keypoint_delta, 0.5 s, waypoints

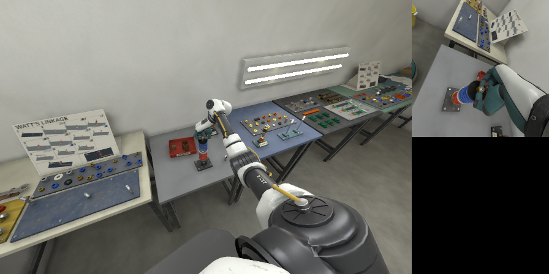R -19 559 575, 1 100 0, -100 1 -4, 6, tips 18 31 107, 18 60 108, 6 43 74, -10 40 66, -21 39 59. Base. Head -32 43. Camera 806, 0 68 73, 100 0 0

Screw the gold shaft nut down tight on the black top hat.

R503501499485501481515501517t501512495i502489494m500500494r500500494l501501495 B500500500 E501500
